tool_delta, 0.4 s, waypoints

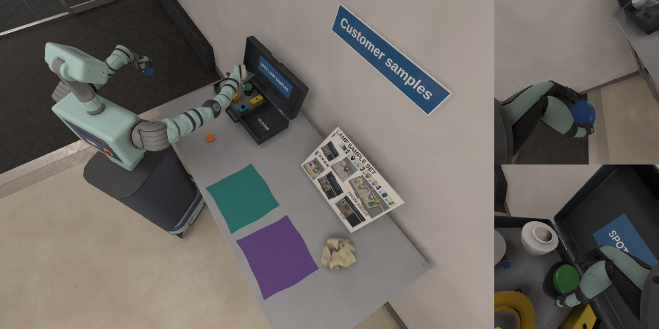R -13 1104 1069, -1 100 -2, 56 2 83, 68, tips 13 -1 105, 18 79 105, 4 81 105. L -597 1034 1126, 0 100 0, -48 0 -88, 44, tips 13 -11 104, 18 -67 105, 3 -69 106. Base. Camera 1207, -1 90 44, 100 2 0

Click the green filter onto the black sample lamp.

R502500505499500500498t500501500i500501500m500499500 L500500501500500500485t501483497i499511499m501506499 B500500500
